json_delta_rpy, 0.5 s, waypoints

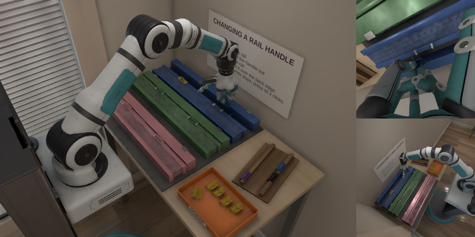R 719 95 64, 7 1 -100, 97 22 7, 7, tips 0 -10 146, 113 -37 129, 9 8 149, -11 7 150, 20 7 93. Base. Camera -37 -654 942, 41 60 -68, 81 -58 -3

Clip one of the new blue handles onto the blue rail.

{"arm": {"position": {"x": -1.5, "y": 32.2, "z": -7.1}, "rotation": {"roll": 1.1, "pitch": -0.6, "yaw": -12.3}, "grip": 0.03, "thumb": {"thumb_x": 0.0, "thumb_y": 0.6, "thumb_z": 0.0}, "index": {"index_x": 0.6, "index_y": -0.2, "index_z": 0.5}, "middle": {"middle_x": -0.7, "middle_y": -1.8, "middle_z": -0.8}, "ring": {"ring_x": 0.2, "ring_y": -1.7, "ring_z": -0.6}, "little": {"little_x": -0.1, "little_y": 0.0, "little_z": 0.6}}}
